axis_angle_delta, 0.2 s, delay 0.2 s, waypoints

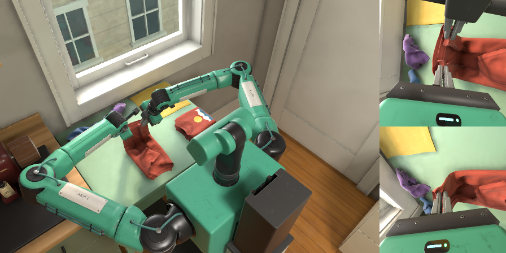R 633 -63 866, 42 26 -87, -91 5 -42, 4. L 641 28 868, 41 -35 -84, -89 6 -45, 4. Base. Camera -247 411 1912, 51 -44 -74, -65 -76 1

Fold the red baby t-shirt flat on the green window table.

right position: -0.3 0.0 0.2; rotation: -0.04 0.92 -0.38 0.2; gripper: 0.6
left position: -0.3 0.0 0.2; rotation: 0.11 0.91 -0.39 0.5; gripper: 0.6
base: -7.0 0.6 -0.4
